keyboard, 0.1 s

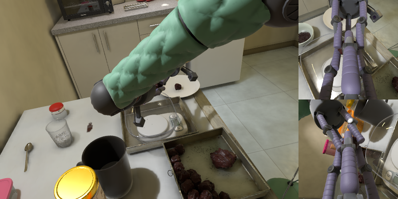R -20 342 575, -43 9 -90, -76 50 41, 29. L -24 343 566, 39 42 82, 87 -46 -18, 32. Camera 1312, -8 57 82, 99 14 0

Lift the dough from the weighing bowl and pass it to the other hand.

R> d1 x1 L> x3
